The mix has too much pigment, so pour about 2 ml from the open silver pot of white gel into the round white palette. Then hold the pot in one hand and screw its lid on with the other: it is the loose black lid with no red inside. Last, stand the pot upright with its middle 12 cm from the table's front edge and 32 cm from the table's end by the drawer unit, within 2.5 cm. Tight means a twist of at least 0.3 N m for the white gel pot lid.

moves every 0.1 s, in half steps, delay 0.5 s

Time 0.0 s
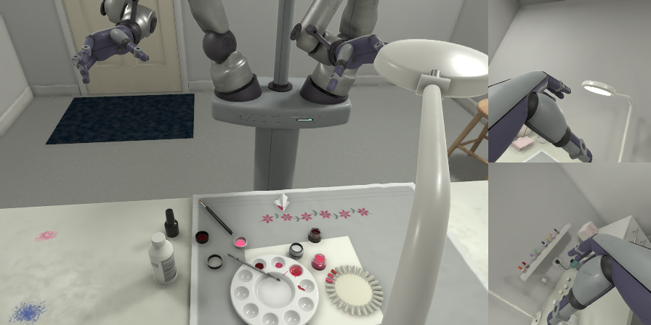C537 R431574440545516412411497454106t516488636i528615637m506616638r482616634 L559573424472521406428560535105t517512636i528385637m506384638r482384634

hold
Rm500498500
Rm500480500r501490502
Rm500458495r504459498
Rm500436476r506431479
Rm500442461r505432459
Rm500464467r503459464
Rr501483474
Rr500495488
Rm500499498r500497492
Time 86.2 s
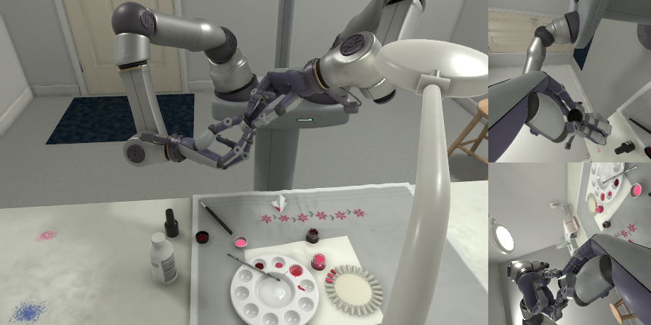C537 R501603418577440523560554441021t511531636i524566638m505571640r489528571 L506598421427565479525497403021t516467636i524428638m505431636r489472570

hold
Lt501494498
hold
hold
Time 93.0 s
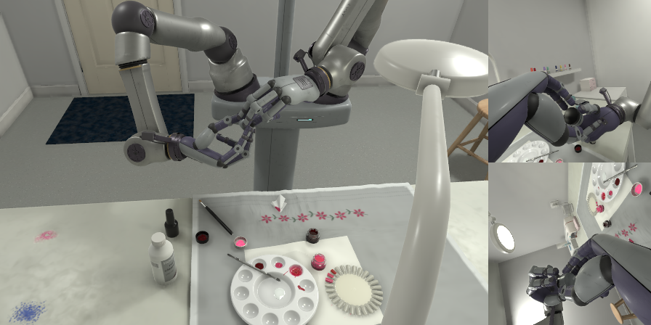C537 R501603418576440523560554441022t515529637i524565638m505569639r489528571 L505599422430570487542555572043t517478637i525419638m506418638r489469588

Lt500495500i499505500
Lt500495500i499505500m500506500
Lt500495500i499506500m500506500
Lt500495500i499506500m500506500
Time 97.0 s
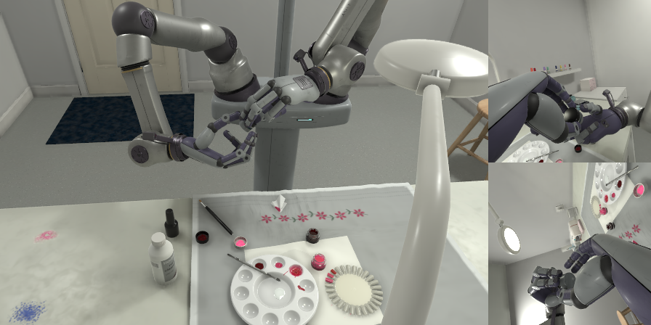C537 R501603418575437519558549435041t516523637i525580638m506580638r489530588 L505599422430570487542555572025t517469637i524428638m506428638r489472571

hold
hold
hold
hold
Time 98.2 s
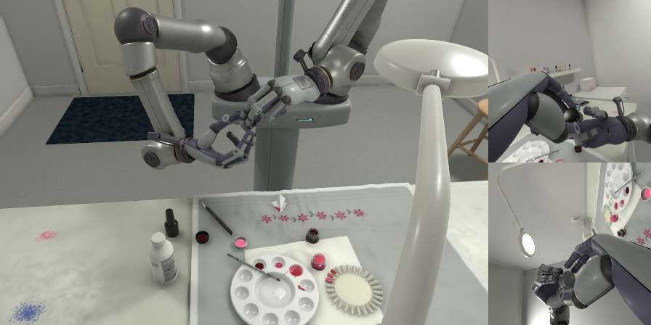C537 R500603419570430513552538423041t516523637i525580638m506580638r489530588 L505599422430570487542555572025t517469637i524428638m505428638r489472571

Rt500504500i500495500m500495500
Rt500504500i500495500m500495500
Rt500499500i500495500m500495500
Rt500499500i500498500m500498500
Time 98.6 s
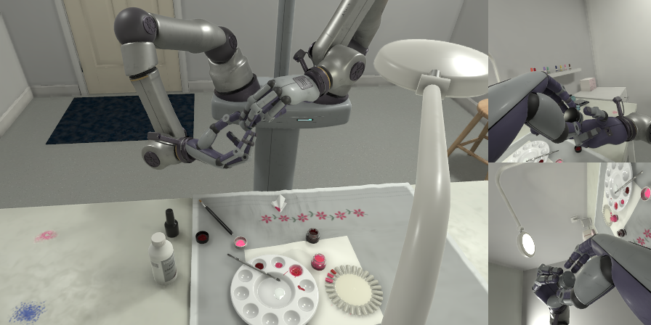C537 R500603419570430513552538423039t516524637i525579638m506579638r489530588 L505599422430570487542555572025t517469637i524428638m506428638r489472571

Rt502518495i499493498m500493497r500500498
Rt504534488i499486495m500486493r500499495
Rt505543481i498480492m500481490
Rt504540482m500481490r500499495
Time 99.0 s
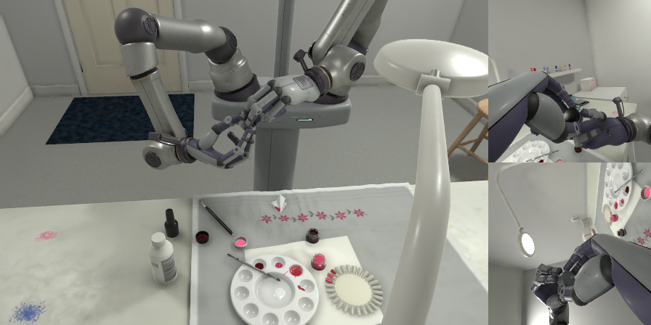C537 R501604419570430513552538423027t516529637i524572638m505572638r489530588 L505599422430570487542555572025t517469637i524428638m506428638r489472571

Rt504540482i498479492m500480490r500499495
Rr500499495
Rr500499495
Rr500499495
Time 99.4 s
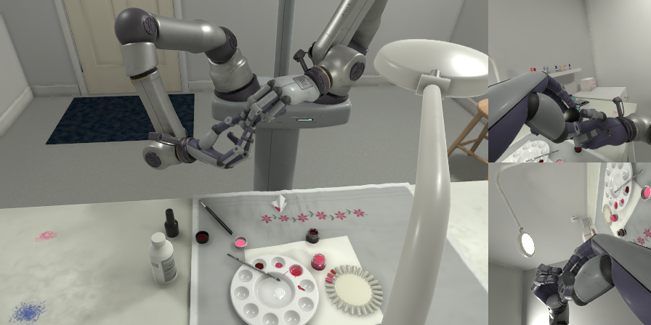C537 R501604420570430513552538423023t517531636i524570638m505570638r489530586 L505599422430570487542555572025t517469637i524428638m505428638r489472571

Rr500499495
Rr500500495
hold
hold
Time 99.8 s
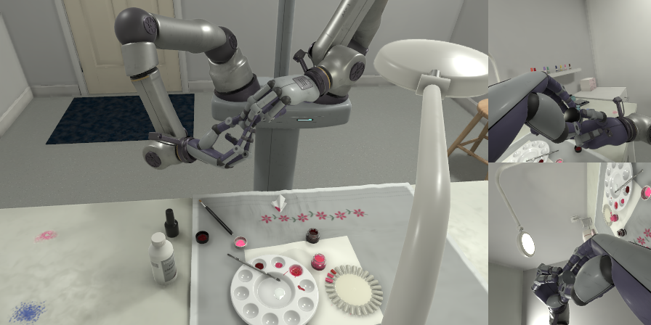C537 R501604420570430513552537423021t517532636i524570638m506570637r489529579 L505599421430570487542555572025t517469637i524428638m505428638r489472571

Lt500478493i499513496m500511496
Lt502466486i499519493m500518492
Lt503461483i498522492m500521491
Lt504460483i498522492
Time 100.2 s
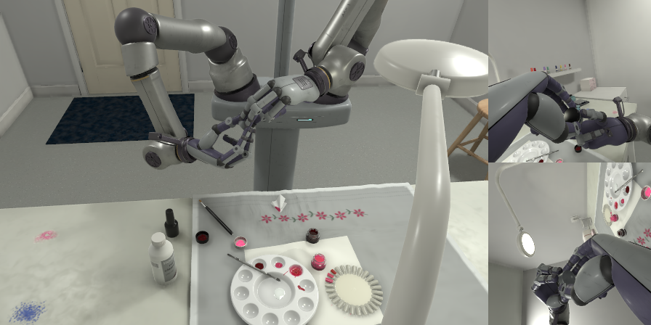C537 R501604420570430513552537423021t517532636i524570638m505570637r489528573 L505599422430570487542555572025t517469637i524428638m505428638r489472571

hold
Lm500521490
hold
L500498500498502500500
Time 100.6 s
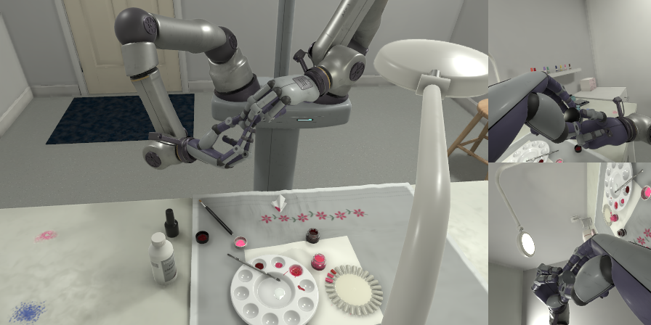C537 R501604420570430513552537423022t517532636i524570638m505570637r489528571 L505599422430570487542555572024t517469636i524428638m506428638r489472571

L500498500496506499500
L500500502491510498500
L500500502485514498500
L500500502479520497500
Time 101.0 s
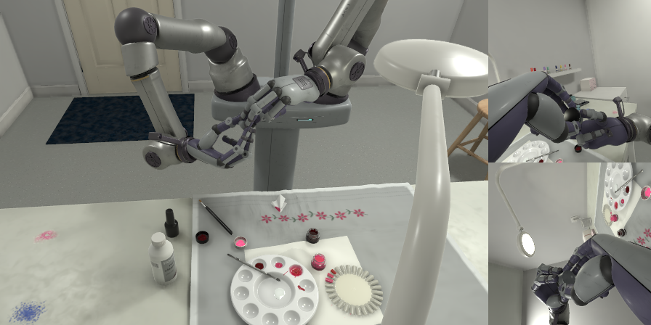C537 R501604420570430513552537423022t516532636i524570638m506570637r489528571 L505599422430570487542555572023t517469637i524429638m505429638r489472571

L500498500474526496500
R500502500500500500500 L500498500470532495500
L500500502467534494500t500460482m500519491
Rt510540482r500500499 L502500501467534494500
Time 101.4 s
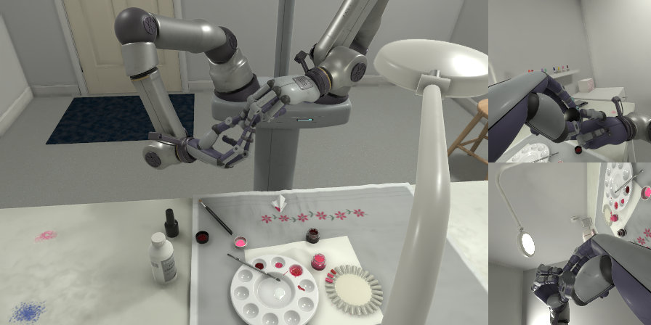C537 R501604420570430513552537423022t516532636i524570638m505570637r489528571 L505599422430570487545558568023t517469637i524429638m505429638r489472571

L500498502472530495500
L500498500479524497500t501458481i498523492m500521490
Rt515540482i499482493m500478489 L500498500483518498500
L500500502487514499500
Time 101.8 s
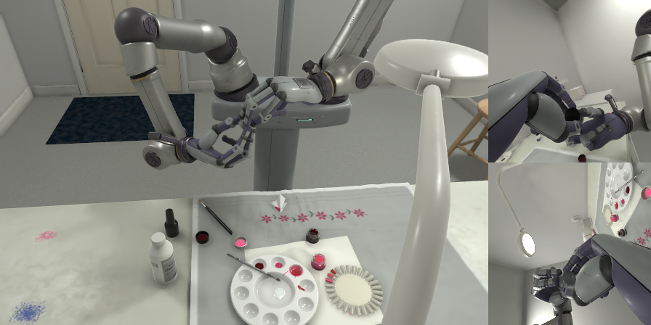C537 R501603420570430513552537423021t512532636i524569637m505570638r489528571 L505599421430570487558567547023t520469637i524429638m505430637r489472571

hold
L500500502
R500500498t515541482
hold
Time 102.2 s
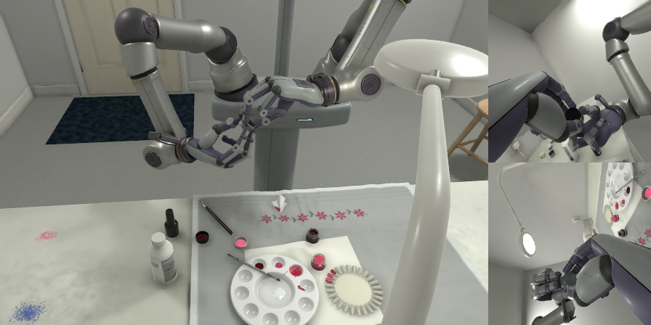C537 R501603420570430513552537423021t509532636i524568637m505571638r489528570 L505599422430571487568571519022t524469637i524428638m505431637r489472571

hold
hold
hold
hold
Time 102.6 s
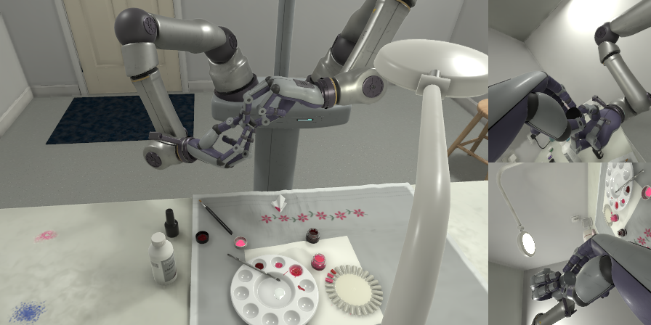C537 R501604420570430514552537423021t511532636i524568637m506571638r489528570 L505599421430570487569571511021t528468637i524428638m505433637r489472571

hold
hold
hold
Rt513542481i498481492 Lt494464485i498521492m500516492
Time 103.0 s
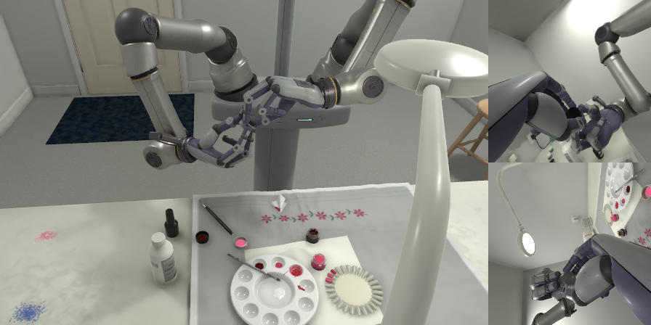C537 R501604420570430514552537423022t514531636i524568637m506570638r489528570 L505599421430570487569571511020t529468636i524428638m505433637r489472571

Lt496485496i499509498m500507497
Lt500501500i500499500m500499500
Lt499501500i500499500m500498500
Lt498502500i500499500m500497500
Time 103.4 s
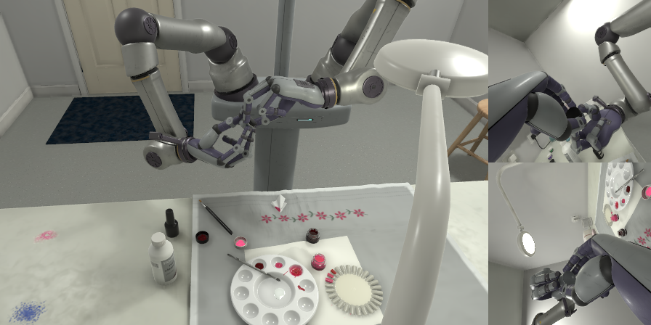C537 R501604420570430514552537423022t514531636i524568637m505570638r489528570 L505599421430570487569571511020t530468636i524428638m505433637r489472571

Lt498502500i500499500m500497500
Rt507542481m500484492 Lt497504500i500497500m500493501r500500501
Lt492510500i501492499m500485501r500500508
Lt490508500i501492498m500483501r500499512
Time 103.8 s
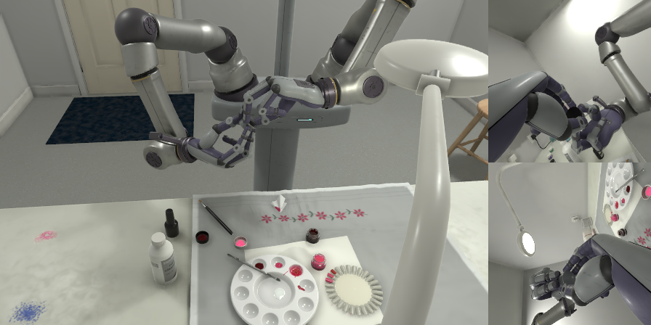C537 R501604420570430514552537423022t516531637i524569637m506569637r489528570 L505599421430570487569572511022t532468636i524427638m506433637r489472571

Rt501542481m500486493 Lt491505500i501495499m500485501r500499512
Lt494501501m500496501r500498509
Rt496539482i498477491 Lt496500500m500502500
Li500501500m500505500r500499503
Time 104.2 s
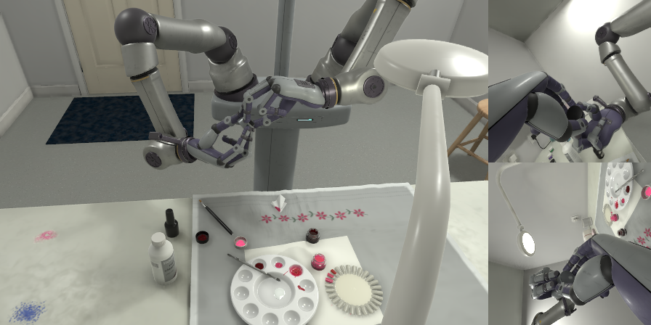C537 R501604420570430514552537423021t522530637i524569637m506566636r489528570 L505599421430570487569571511027t530471636i525423639m506432636r489472571

L500500500504496499500r500499502
Rt496539482 L500500500509490502500i500502500
L500498500515484502500
Rt495539482 L500498498521478503500
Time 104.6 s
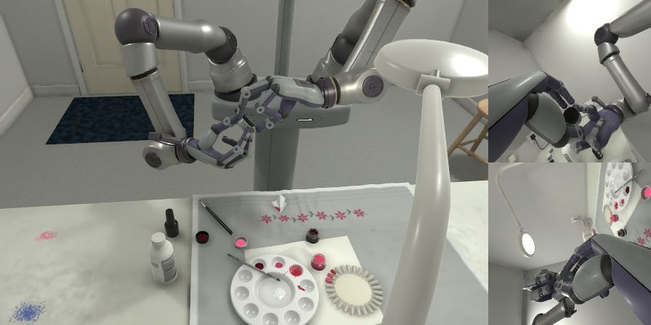C537 R501604420570430513552537423019t526533636i524571638m505566636r489528570 L505599422430570487569571511048t519479637i526416637m505414638r489471585

L498498500528472505500i500501500
L498500500533466506500
L500500500534462506500t499500500
Rt499538483m500481491 L500500500536462505500
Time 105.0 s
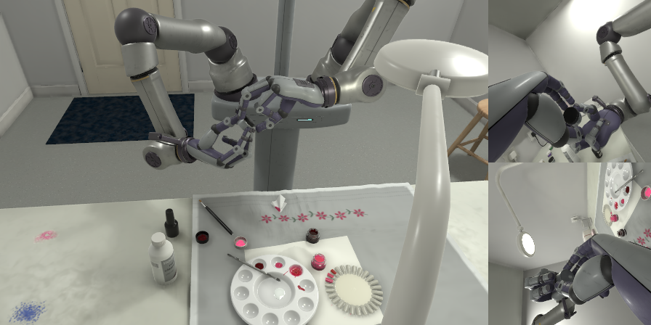C537 R501604420570430513552537423020t525533636i524571638m505567636r489528570 L505599422430570487568571515044t517479637i525416637m506419638r489469588

L500500500533466506500
L500498498526472506500
L500498498521480503500
L500500500515484500500
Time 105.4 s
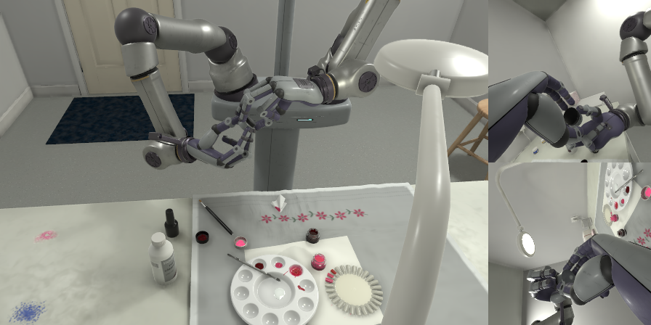C537 R501604420570430513552537423021t520533636i524571638m505569637r489528570 L505599422430570487560568543043t517479637i525418637m506419638r489469588

L500500500508490500500
hold
hold
hold
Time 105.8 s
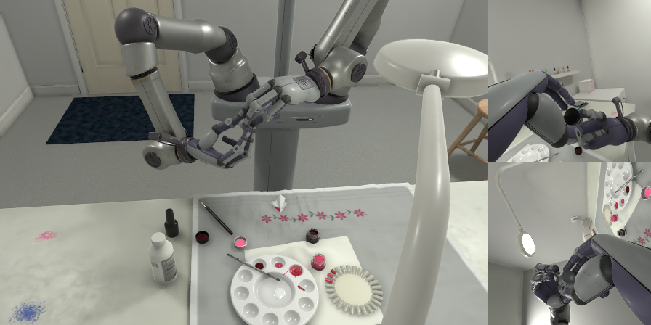C537 R501604420570430513552537423021t517533636i524571638m505570638r489528570 L505599421429570487542556571043t516479637i525418637m505419638r489469588

hold
hold
hold
hold
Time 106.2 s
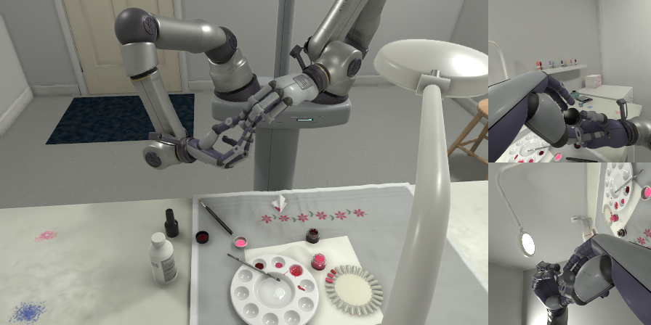C537 R501604420570430513552537423021t517533636i524571638m505570638r489528570 L505599422430570487536550579043t516479637i525418637m506419638r489469588

hold
Li500499500
Lt500496500i500504500m500505500
hold
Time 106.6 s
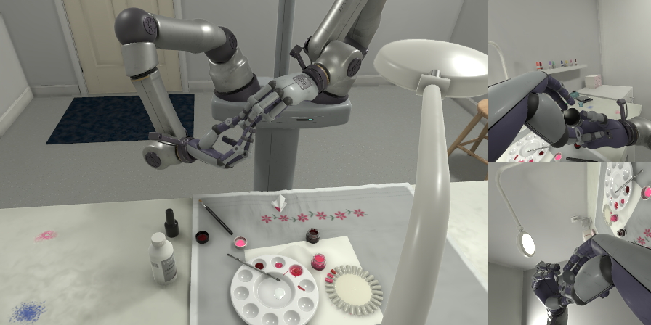C537 R501604420570430513552537423021t517533636i524570638m506570638r489528570 L505599422430570487536550578043t516479637i525418637m506419638r489469588

Lt500496500m500505500
Lt500496500i500503500m500505500
Li500503500m500505500
Lt500497500i500503500m500505500
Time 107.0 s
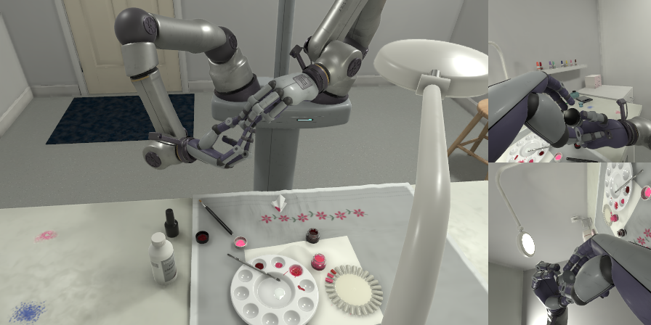C537 R501604420570430513552537423021t517533636i524570638m506570638r489528570 L505599421430570487536550578043t516479637i525418637m506419638r489469588

Lt500496500i500503500m500500501
Lt500499500i500503500m500499500
Lt500501500i500503500
Li500503500
